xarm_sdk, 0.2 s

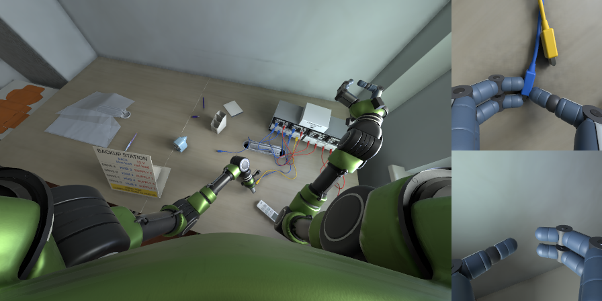R 544 -437 1312, 99 9 13, -8 99 -11, 21, tips 0 -20 129, 12 18 130, -12 19 131. L 342 -136 754, 8 -14 -99, -86 -51 0, 5, tips 0 11 129, 12 -11 131, -12 -10 130. Base. Head 0 62. Camera 97 -2 1656, 47 0 -88, 0 -100 0
right.set_servo_cartesian([544.4, -436.7, 1311.6, -40.4, 80.0, -35.4])
right.set_gripper_position(141)
right.move_thumb(0.0, -19.6, 129.0)
right.move_index(11.5, 18.2, 130.3)
right.move_middle(-11.5, 18.7, 130.9)
left.set_servo_cartesian([342.5, -136.4, 753.6, 180.0, -9.1, -59.4])
left.set_gripper_position(30)
left.move_thumb(0.0, 10.7, 128.5)
left.move_index(11.5, -11.3, 130.7)
left.move_middle(-11.5, -10.4, 130.0)
base.move(0.0, 0.0, 0.0)
head.move(0.0, 61.9)

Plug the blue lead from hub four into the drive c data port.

right.set_servo_cartesian([544.3, -436.5, 1311.7, -40.5, 80.0, -35.5])
right.set_gripper_position(142)
right.move_thumb(0.0, -19.7, 129.0)
right.move_index(11.5, 18.2, 130.2)
left.set_servo_cartesian([343.4, -135.8, 755.3, 180.0, -9.1, -59.5])
left.set_gripper_position(0)
left.move_thumb(0.0, 5.4, 125.5)
left.move_index(11.5, -5.7, 128.1)
left.move_middle(-11.5, -6.8, 128.4)
base.move(-0.1, 0.1, 0.0)
head.move(-0.1, 61.9)
